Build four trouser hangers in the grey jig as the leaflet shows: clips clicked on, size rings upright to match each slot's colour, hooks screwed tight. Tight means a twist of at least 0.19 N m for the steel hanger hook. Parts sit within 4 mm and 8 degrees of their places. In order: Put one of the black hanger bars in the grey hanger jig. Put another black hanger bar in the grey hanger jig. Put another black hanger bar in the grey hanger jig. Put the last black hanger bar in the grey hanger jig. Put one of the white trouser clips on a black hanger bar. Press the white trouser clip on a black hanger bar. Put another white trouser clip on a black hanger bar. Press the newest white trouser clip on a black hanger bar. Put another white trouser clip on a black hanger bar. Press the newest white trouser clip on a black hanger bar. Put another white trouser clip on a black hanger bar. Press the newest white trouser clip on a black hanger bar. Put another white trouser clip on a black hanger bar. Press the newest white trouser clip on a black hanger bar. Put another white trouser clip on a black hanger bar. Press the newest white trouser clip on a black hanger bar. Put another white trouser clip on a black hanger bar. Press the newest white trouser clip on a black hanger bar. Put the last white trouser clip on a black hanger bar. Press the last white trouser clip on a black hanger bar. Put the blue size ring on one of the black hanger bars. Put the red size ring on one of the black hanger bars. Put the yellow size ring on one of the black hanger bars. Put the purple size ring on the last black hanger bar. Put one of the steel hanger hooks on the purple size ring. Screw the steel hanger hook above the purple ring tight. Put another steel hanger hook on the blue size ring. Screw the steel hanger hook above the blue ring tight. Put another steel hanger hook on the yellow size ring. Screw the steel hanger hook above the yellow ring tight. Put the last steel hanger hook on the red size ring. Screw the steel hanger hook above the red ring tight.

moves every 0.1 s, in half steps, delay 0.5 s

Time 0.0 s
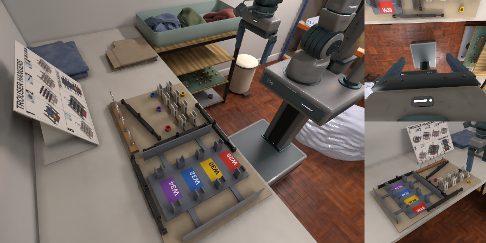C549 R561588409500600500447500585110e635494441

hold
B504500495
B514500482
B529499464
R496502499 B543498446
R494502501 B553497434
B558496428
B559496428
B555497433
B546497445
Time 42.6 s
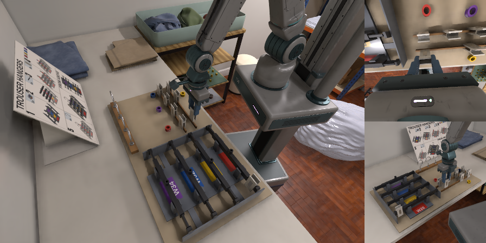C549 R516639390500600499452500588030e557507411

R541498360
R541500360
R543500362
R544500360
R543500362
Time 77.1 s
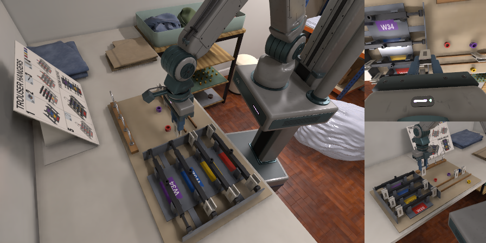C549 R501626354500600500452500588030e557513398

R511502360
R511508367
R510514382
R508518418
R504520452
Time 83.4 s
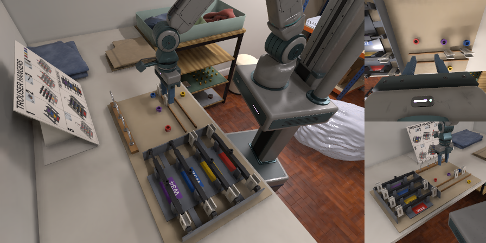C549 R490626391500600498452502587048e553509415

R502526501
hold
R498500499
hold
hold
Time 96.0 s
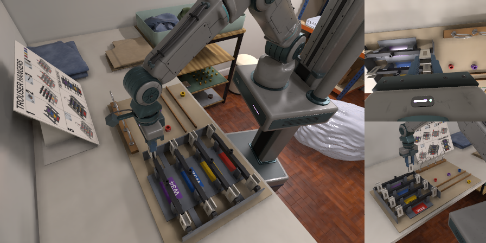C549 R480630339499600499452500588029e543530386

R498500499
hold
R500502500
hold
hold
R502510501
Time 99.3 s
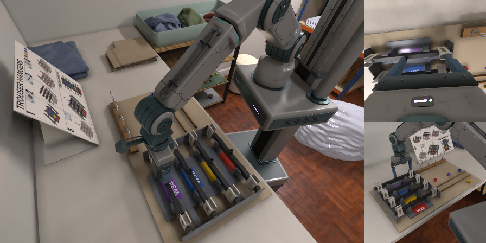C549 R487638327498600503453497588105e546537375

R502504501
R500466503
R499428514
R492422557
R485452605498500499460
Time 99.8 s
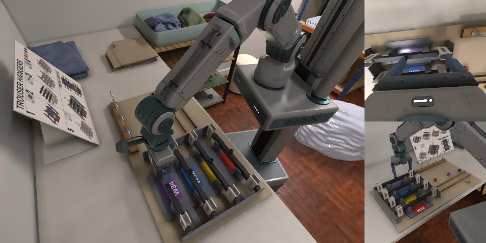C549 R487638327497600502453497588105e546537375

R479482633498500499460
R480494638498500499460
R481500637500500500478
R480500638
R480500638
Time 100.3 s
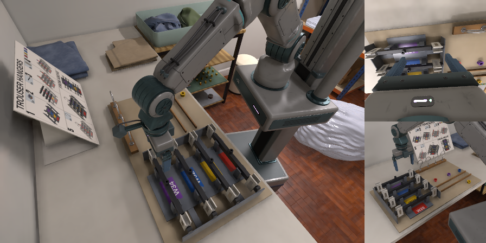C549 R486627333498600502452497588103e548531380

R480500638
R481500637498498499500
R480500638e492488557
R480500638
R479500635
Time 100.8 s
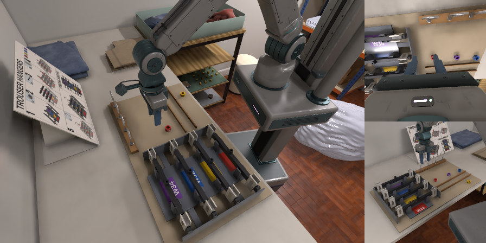C549 R481626364499600501452498588042e547519398

R479500635
R479508633498502499500
R483546611
R488588581
R492612547
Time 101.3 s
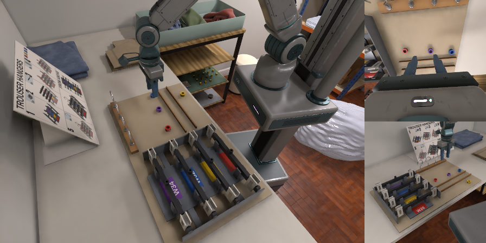C549 R474626402499600501452499587042e545515413

R496610522
R498584509
R502554501
R500524500
hold
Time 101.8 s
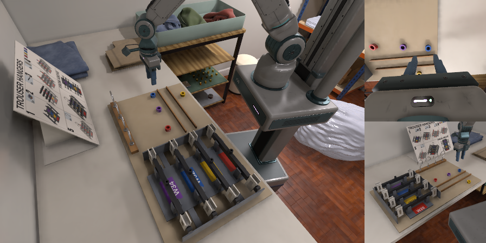C549 R470637429500600500452500588042e537519426

hold
hold
R500512500
R500526500
R500532500
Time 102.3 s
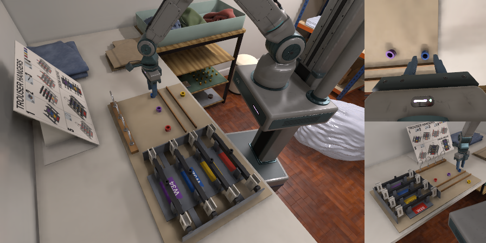C549 R469653431500600500452500588042e528528428

R500528500500500500460
R500518500500500500460
R500506500500500500473
hold
R500500500
R500486500
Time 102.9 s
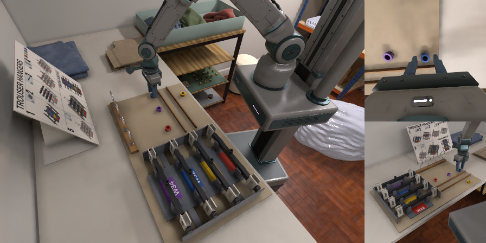C549 R469657431499600500452500588042e526531428

R500464500
R500422497
R504394491
R517390455
R533412414
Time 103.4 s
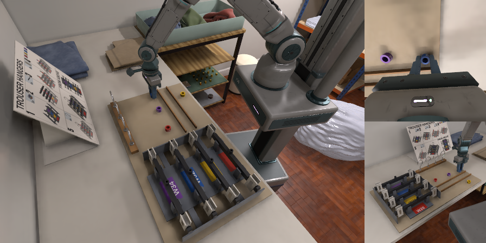C549 R469659431500600500452500588022e525532428

R544448380
R551476368
R552494363
R551498361
R551500361
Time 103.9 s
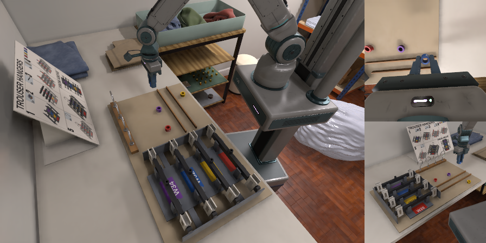C549 R471638426499600500452500588022e535521426

R551500361
R551500361
R551500361e529508432
R552500363e528512431
R550500362e527516432
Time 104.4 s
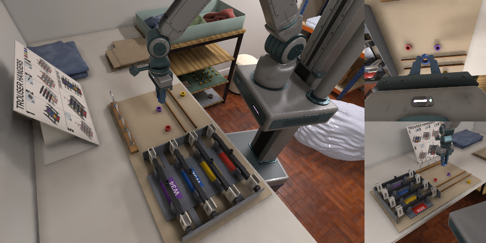C549 R484633392500600500452500588022e546514412

R551500361
R553500362
R550502369
R543506384
R527518425
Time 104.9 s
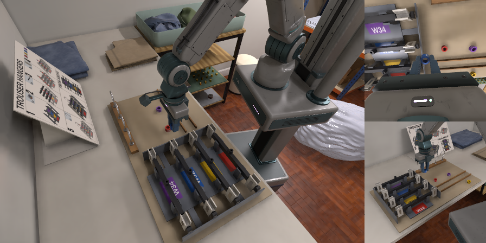C549 R498633358500600500452500588022e553516395

R512528464
R502522494
hold
hold
R499500502500498500500
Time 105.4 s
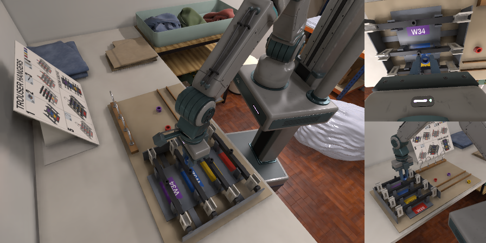C549 R510633328500600500452500588022e559522379

hold
hold
hold
R500502500
R498506499
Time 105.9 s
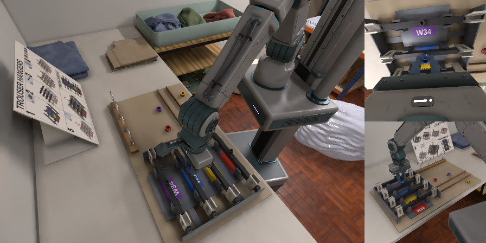C549 R512637324500600500452500588022e559525376

R498510499
R499512502
R499512502
R500512500
R500512500
R500512500
R500510500
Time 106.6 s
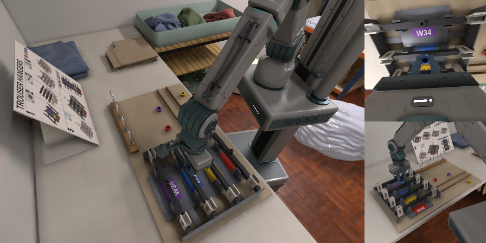C549 R511638324500600500452500587022e558526376

R500506500
hold
hold
R500500500500500500514
hold
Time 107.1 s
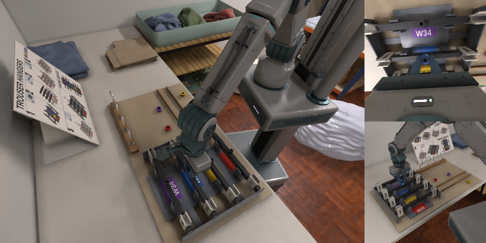C549 R511641324500600500452500587022e558528375

hold
hold
R500492500
R500480500
R499452504
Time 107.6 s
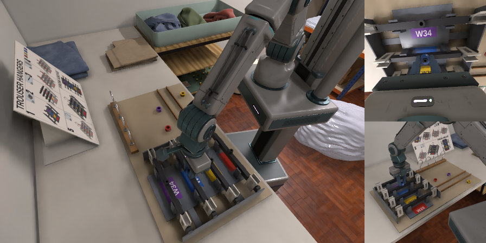C549 R511642324500600500452500587022e557528374

R498424509
R488418536500500500506
R472444579
R458476614
R456492627
R456498627
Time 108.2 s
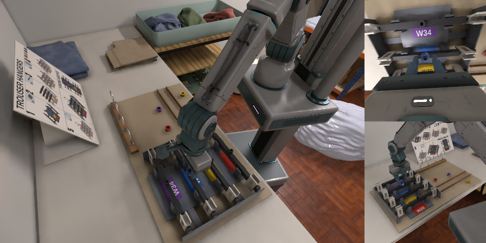C549 R511640324500600500452500587036e559526376

R457500628
R456502627
R456504627
R462530609
R472570582
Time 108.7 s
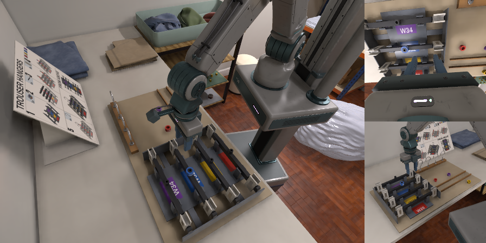C549 R504626343500600499452500587042e559516390

R485602546e446544489
R493612520
R499594504
R500566500
R500536500
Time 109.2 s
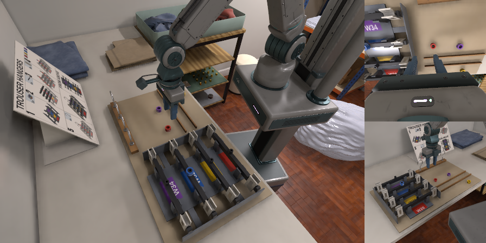C549 R492628374500600499452500587042e553512403

R500514500
hold
hold
hold
hold
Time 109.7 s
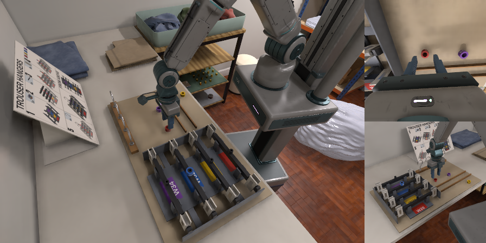C549 R490650380500600500452500587042e541523400

R500512500
R500524500
R500532500500500497500
R500528500500500497460
R500518500500500500460
R500506500500500500475
R500502500500500500500
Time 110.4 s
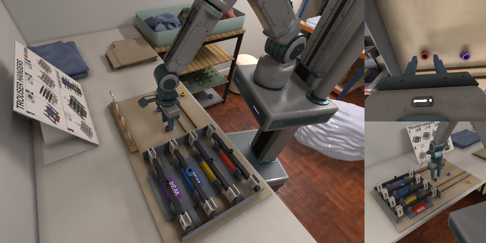C549 R490654380500600500452500587042e540524399

R500500500
R500486500
R500464500
R500426500
R508398496
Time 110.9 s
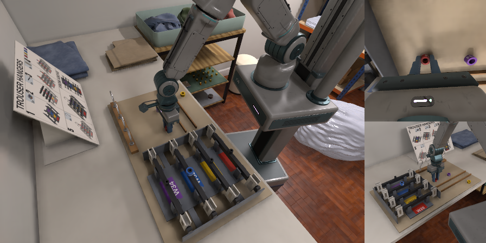C549 R490659380500600500452500587023e537528398

R535392477
R569410452
R598442431
R612472422
R619492420500500500500
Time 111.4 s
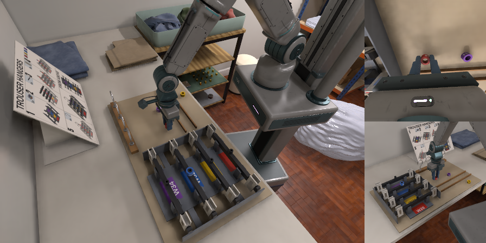C549 R490652380501600500452500587023e540524400

R620498418
R619500417
R618500419
R611502424
R599504433
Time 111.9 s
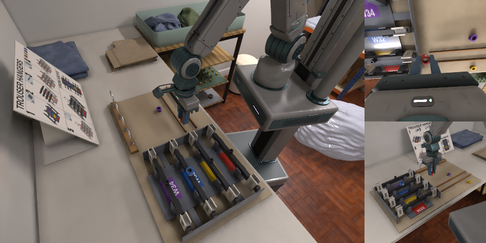C549 R508633368500600500452500588023e560510400

R563516457
R527528481
R502524497
hold
hold
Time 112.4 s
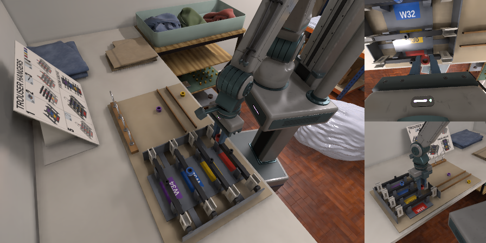C549 R538633349500600500452500588023e574507393

hold
hold
hold
R500504500
R500510500500500503500
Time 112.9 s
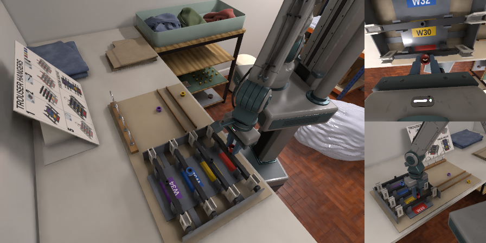C549 R546637343500600500452501588023e576509388

R500512500
R500512500
R499512502
R500514500
R500512500
R500512500
R500508500
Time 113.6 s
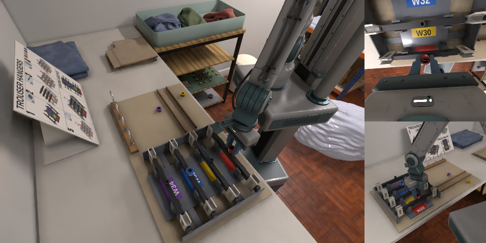C549 R546638343499600500452500588023e577510387

R500504500
hold
hold
R500500500500500500513
hold
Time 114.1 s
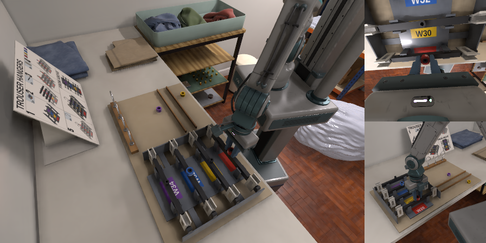C549 R546642343499600500452500588023e575511385

hold
hold
R500496500
R500482500
R499458502
R497426508
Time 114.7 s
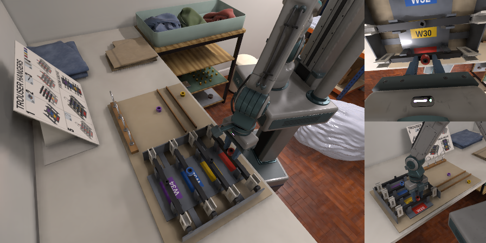C549 R546642343499600500452500588036e575511385

R489414527500500500506
R471436571
R453472610
R445494631
R443500633
R445500631
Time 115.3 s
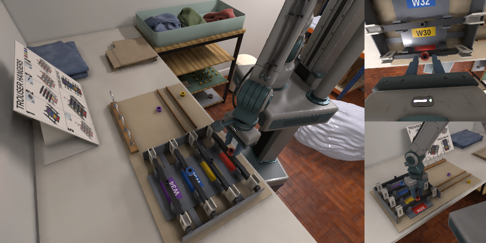C549 R546635343499600500452500587036e578508390

R445500631
R445500631501500498500
R445500631
R443500633e478500531
R445502631e474504528
